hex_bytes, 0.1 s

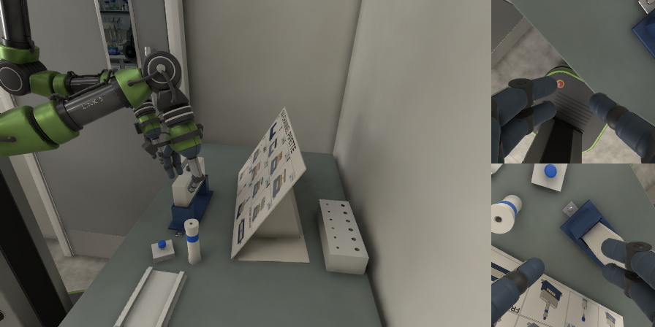R -139 341 552, -12 98 18, -69 -21 69, 47, tips 0 -33 145, 12 31 147, -12 31 147. L -273 413 805, 8 99 14, 55 8 -83, 26, tips 0 22 145, 12 -21 147, -12 -21 147. Base. Camera 533, 1 47 88, 100 -2 0

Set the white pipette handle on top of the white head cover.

85972E84D7CC7CB8EAA09800800800800800800800800800800800800800800800CB1800800800800800800800800800800800800
